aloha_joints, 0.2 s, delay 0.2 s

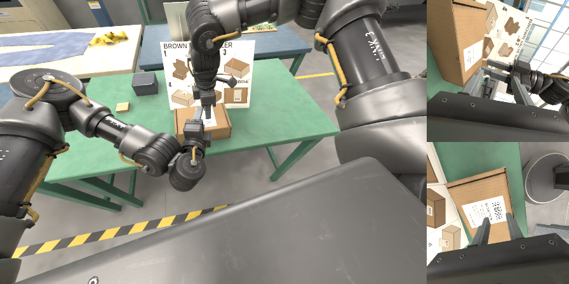R joints 113 16 -112 102 -70 18 93, 514 -128 148, 0 0 -100, -99 14 0, 35. L joints 91 -3 -118 130 1 -107 28, 447 -86 190, 90 -40 -18, 19 -3 98, 61. Torso joints 674. Base. Camera 116 -22 557, 52 -17 -83, -31 -95 0
[1.581, -0.049, -2.054, 2.277, 0.019, -1.863, 0.485, 0.55, 1.973, 0.285, -1.957, 1.785, -1.226, 0.320, 1.626, 0.32, 0.674, 0.000, 0.000, 0.000]

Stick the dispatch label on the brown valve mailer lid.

[1.590, -0.008, -2.007, 2.270, 0.082, -1.822, 0.378, 0.54, 2.091, 0.273, -1.997, 1.796, -1.188, 0.423, 1.631, 0.56, 0.673, 0.000, 0.000, 0.000]
